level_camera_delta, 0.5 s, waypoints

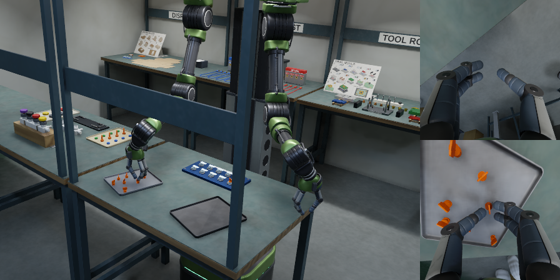R -299 867 1688, 10 99 -5, 88 -11 -46, 12, tips 0 -15 146, 12 14 146, -12 14 147. L 406 815 1359, 0 100 0, 98 0 20, 24, tips 0 21 145, 12 -20 147, -12 -20 146. Base. Camera 1727, 2 37 93, 100 -4 0

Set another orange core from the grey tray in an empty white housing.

R500507500500499500495t500505500i500495500m500494500 L500500500500500500499t500499500i500499500m500500500 B500500500
